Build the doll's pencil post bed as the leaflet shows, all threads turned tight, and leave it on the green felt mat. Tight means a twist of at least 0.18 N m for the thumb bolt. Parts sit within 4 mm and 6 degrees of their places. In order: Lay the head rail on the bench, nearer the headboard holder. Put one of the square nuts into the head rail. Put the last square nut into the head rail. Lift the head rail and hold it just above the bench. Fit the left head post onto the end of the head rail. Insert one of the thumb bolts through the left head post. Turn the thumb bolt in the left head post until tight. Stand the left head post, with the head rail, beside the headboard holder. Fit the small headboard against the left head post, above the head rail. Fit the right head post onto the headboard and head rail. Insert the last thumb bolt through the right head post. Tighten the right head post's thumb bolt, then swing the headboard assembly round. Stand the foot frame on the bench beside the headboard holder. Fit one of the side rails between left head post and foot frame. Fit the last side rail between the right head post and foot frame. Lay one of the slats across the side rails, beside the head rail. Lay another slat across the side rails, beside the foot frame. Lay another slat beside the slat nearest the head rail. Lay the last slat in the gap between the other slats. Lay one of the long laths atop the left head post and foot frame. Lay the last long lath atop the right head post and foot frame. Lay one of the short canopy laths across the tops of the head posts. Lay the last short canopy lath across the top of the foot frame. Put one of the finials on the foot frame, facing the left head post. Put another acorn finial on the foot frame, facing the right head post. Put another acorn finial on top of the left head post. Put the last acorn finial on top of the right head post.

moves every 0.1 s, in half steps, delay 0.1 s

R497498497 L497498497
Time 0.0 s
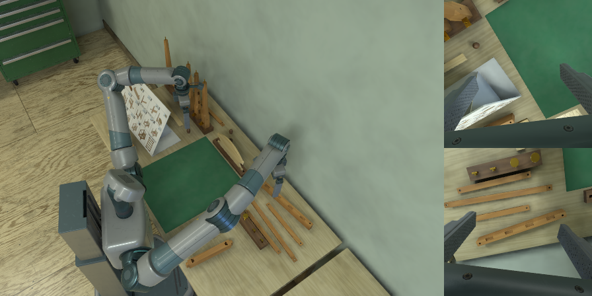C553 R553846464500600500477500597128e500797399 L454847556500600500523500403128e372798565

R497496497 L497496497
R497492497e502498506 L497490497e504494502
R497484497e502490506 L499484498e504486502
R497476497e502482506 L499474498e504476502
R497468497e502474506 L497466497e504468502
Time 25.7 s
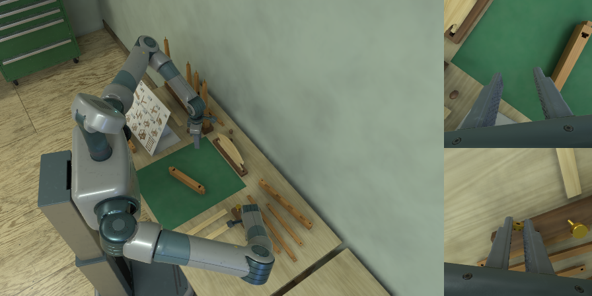C553 R531903426505600508494492600017e526786352 L471872539500600499492499400048e412770587

R449492501509548498500 L542400587503456500500e473464505
R449492501507548499500 L542402587503456500500e480468501
R449492501507548499500 L540406584501458502500e486474502
R449492501509548498500 L535416575501462502500e493478501
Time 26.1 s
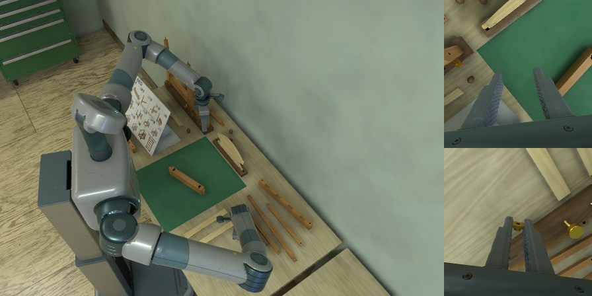C553 R523901427508599511521488597017e524790347 L478856553500600500517500401048e405764588

R447492503509548498500 L529428562501468502500e500480500
R449492501509548498500 L522446544502476499500
R448490500509548498500 L516462531502482499500
R450490500509548498500 L507478518
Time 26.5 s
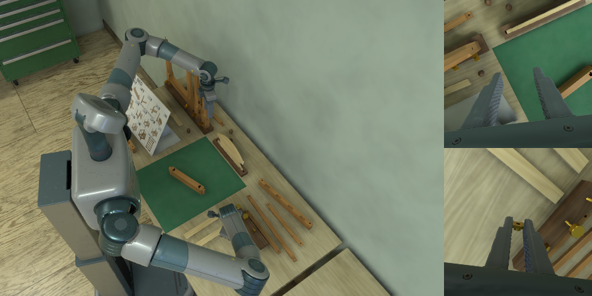C553 R515900427512598513546483587017e522796344 L483845563500600500534500406048e403760588

R448492500509548498500
R449492501509546498500 L500494500
R450492500509546498500e483542501
R456492501507540499500
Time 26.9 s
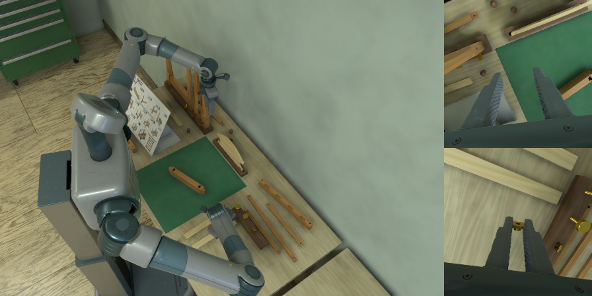C553 R506899428517598513567479571017e519803342 L484843565500600500537500407048e403760588

R463494500507534499500
R473496499504524499500
R477498498503518500500
hold
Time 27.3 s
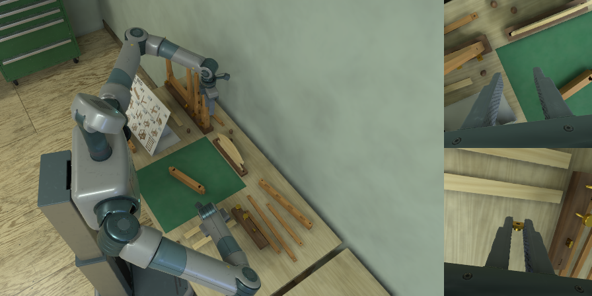C553 R501898428520597513579476556017e516809343 L484843565500600500537500407048e403760588

hold
R496498498502502499500
hold
hold
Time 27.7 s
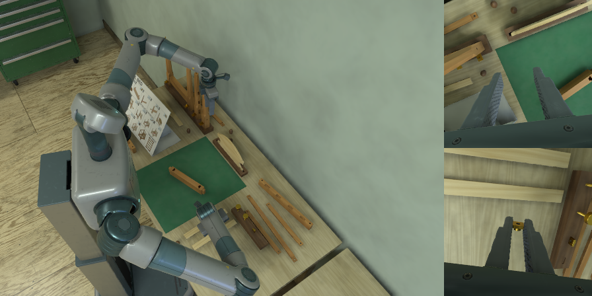C553 R500898428520597513581476554017e516810343 L484843565500600500537500407048e403760588

hold
R500498497 B499503502
B496510508
B492521516
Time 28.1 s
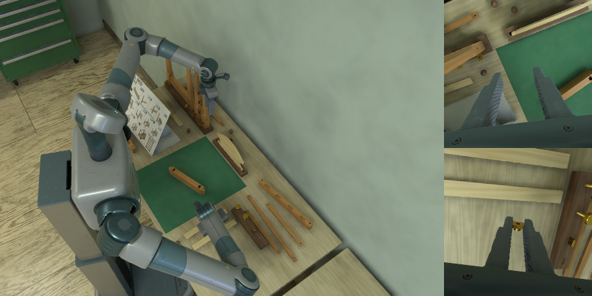C553 R499898429520597514581476554017e515811343 L484843566500600500537500407048e403760589

B488532524
B484542531
B480550537
B478556542
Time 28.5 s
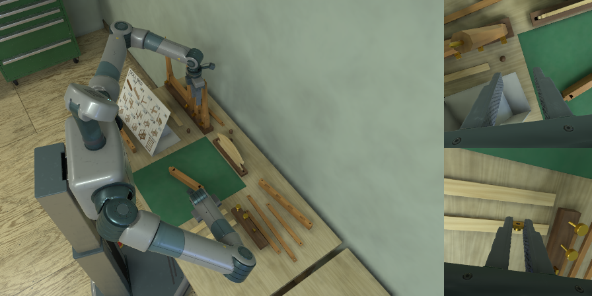C553 R490898450519597515576475560017e513811362 L463843585500600500544500410048e384760600

R497498499 B476560546
B475562548
B475562547
B476559545
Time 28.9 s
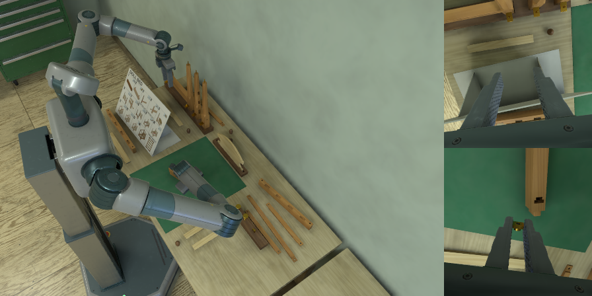C553 R468898485517597517568476569017e503811400 L423843616500600500556500417048e345760619

B478554542
B481548538
B485540531
B489531524
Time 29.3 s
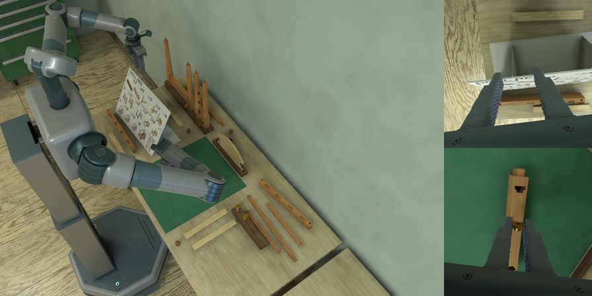C553 R445898513515597519559476577017e490810434 L385843638501600500565500424048e306760632

B493520515
B497509507
hold
hold
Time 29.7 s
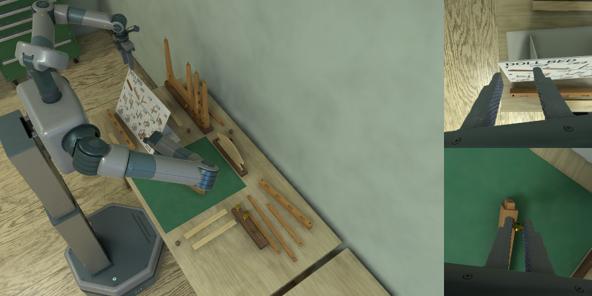C553 R437898522515597520556476579017e483810447 L373843644501600500568499427048e290760636

hold
hold
hold
hold
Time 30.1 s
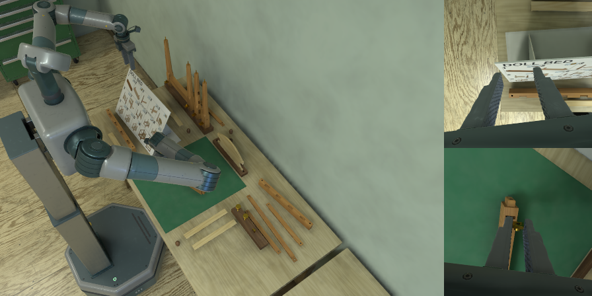C553 R438898521514597520556475579017e483811447 L374843643500600500568500427048e290760635

hold
hold
R506502492 L501496496
R506506487
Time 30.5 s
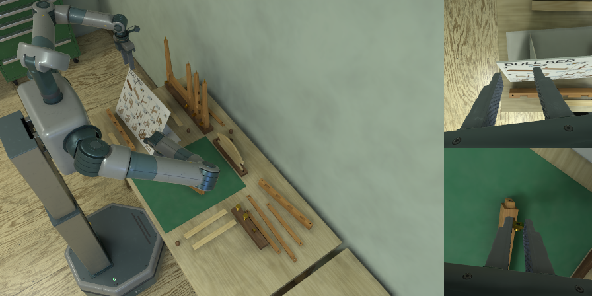C553 R438898521514597520556476579017e483811447 L373843643500600500568500427048e290760636

R504518488500502500500
R503530490
R501534496
R501528496
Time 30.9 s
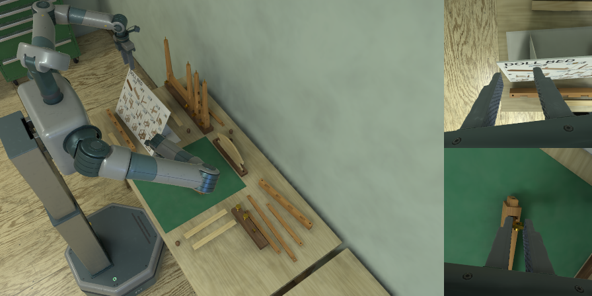C553 R439902520515597520557476579017e483812446 L373843644500600500568500427048e289760635

R499516496
hold
hold
hold
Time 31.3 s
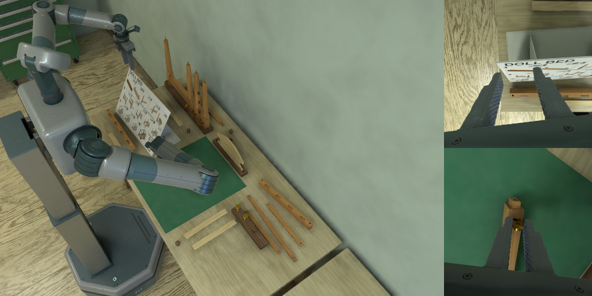C553 R439905520515597520557476579017e482814445 L373843644500600500568500427048e289760635

R499500498
R499502498
R500504500
R498506501
R497506499
R496504499
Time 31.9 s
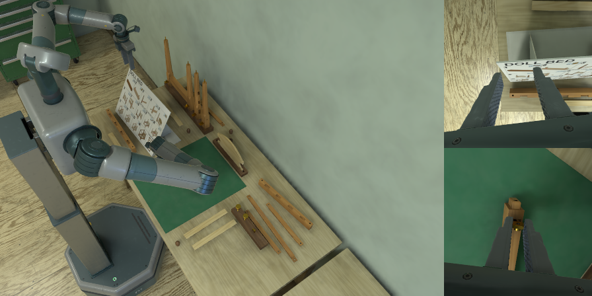C553 R439905520515597520557476579017e482814445 L373843644500600500568500427048e289760635

R494502500
R493500498
R494500494
R495500491
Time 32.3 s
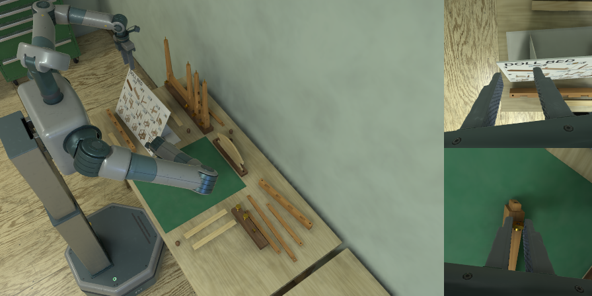C553 R438906520515597520557476579017e481815446 L373843644500600500568500427048e289760635

R495500491498500501500
R498500494490500508500
R499500498479500513500
R502500499473500520500
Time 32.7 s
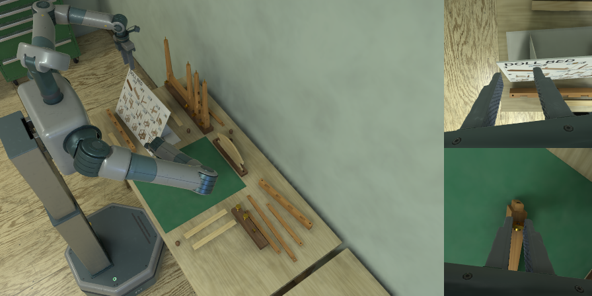C553 R437906519514597518557477579017e481815446 L373843643500600500568500427048e289760635

R503500501470500523500
R501502502475500519500
R500502500
R499504498
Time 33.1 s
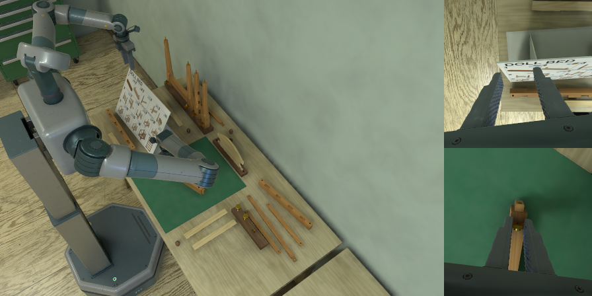C553 R438907520502600503558496581017e482811452 L373843644500600500568500427048e289760635

R501506497
R501506497
hold
R499502498
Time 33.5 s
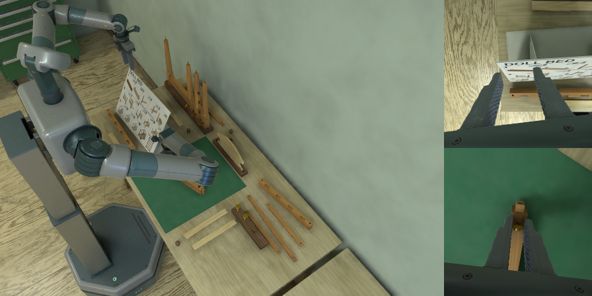C553 R438908520500600500558500581017e482811454 L373843643500600500568500427048e289760635

hold
hold
hold
R499498498500500500511
hold
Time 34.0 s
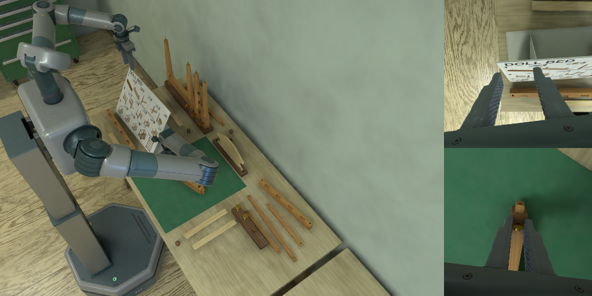C553 R438908520500600500558500581017e482811454 L373843644500600500568500427048e289760635

hold
hold
R499496498e502492506
R499484496
R504468492500502500512
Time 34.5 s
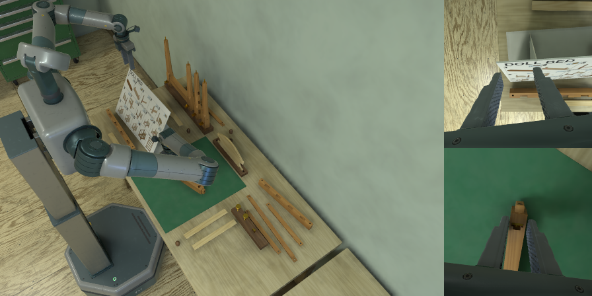C553 R438908520500600500558500581028e482811454 L373843644500600500568500427048e289760635

R521450476500510500500
R545440457500520500500
R570444434500534500500
R587452415500542500500
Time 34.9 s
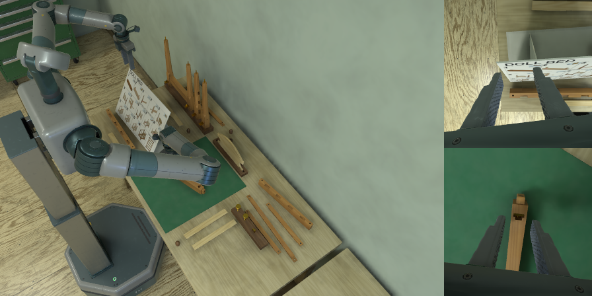C553 R440902517501600500562500579040e485806450 L373843644500600500568500427048e289760635

R597460408500548500500
R600466404500550500500e517454376
R600472409500550500500
R598478409500550500500
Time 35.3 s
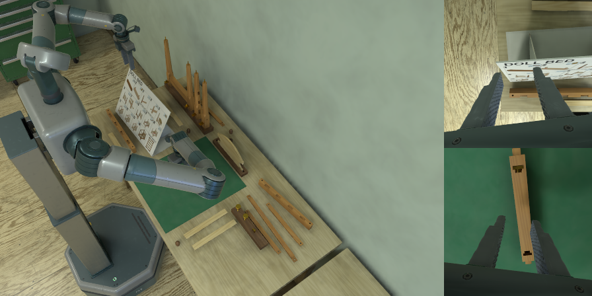C553 R455895504500600500579500561040e489800431 L373843643500600500568500427048e289760635

R597482412500550500500
R597486414500550500500
R596490416500550500500
R596492416500550500500e487470418
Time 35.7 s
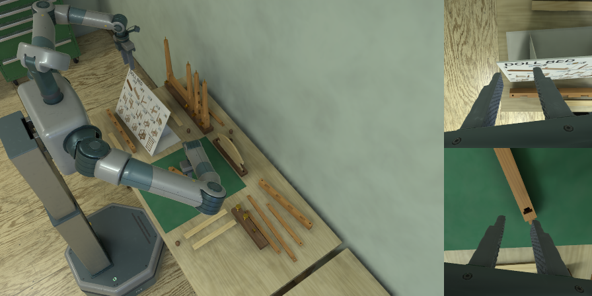C553 R471892490500600500593500536040e488794412 L373843644500600500568500427048e289760635

R595494419500550500500e486472427
R593494420499550498500e484476436
R594496421499550498500e484478440 L499498498
R592496422499550498500
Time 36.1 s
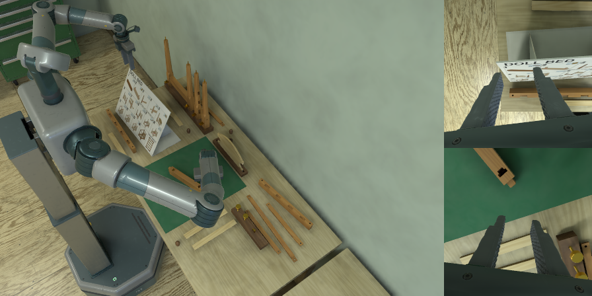C553 R487891477500600500600501508040e486789399 L373843643500600500568500427048e289760635

R592498422502550499500
R592500422502550499500
R592502422500550500500
R591504425499550498500
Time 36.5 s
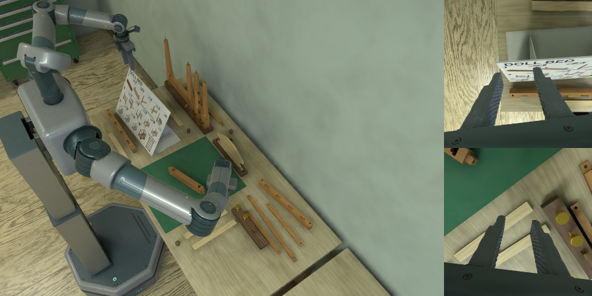C553 R502891464500600500598500480040e483786390 L373843643500600500568500427048e289760635

R589508427499550498500
R590512429499550498500
R588516430499552498500
R587520432499550498500e503504508
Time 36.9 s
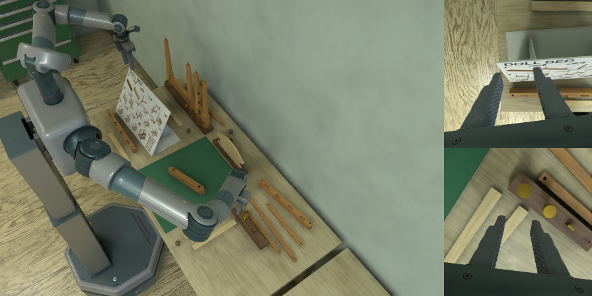C553 R517892452500600500588500453040e481786385 L373843643500600500568500427048e289760635

R584528437499550498500
R579536441499548498500
R569544453499544498500
R555548464501536497500
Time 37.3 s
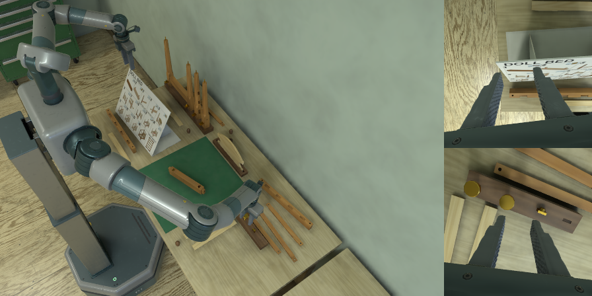C553 R531896442500600500572500430040e481787387 L373843643500600500568500427048e289760635

R539542478501526497500
R525532485499518498500
R510520492
hold
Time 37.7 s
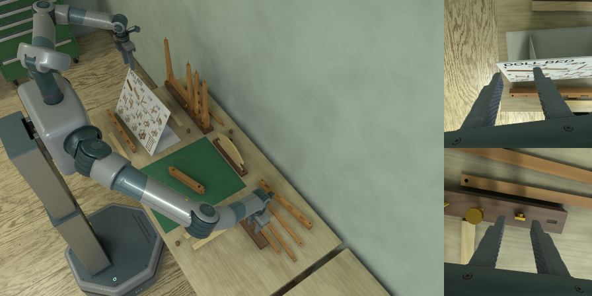C553 R539904437500600500558500419040e482792391 L373843643500600500568500427048e289760635

R499502498
hold
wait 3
R499498503
hold
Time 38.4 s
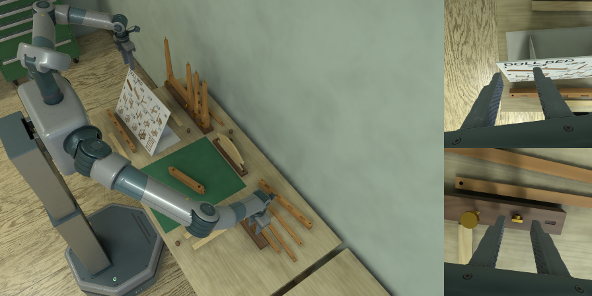C553 R540905437500600500557500418040e482793392 L373843643500600500568500427048e289760635

hold
hold
R498500501
R497512499
R497524499
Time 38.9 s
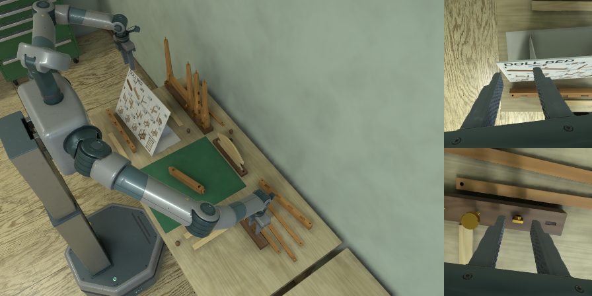C553 R540905437500600500557500418040e482793393 L373843643500600500568500427048e289760635

R497534499500502500500
R498532501
R497522499
hold
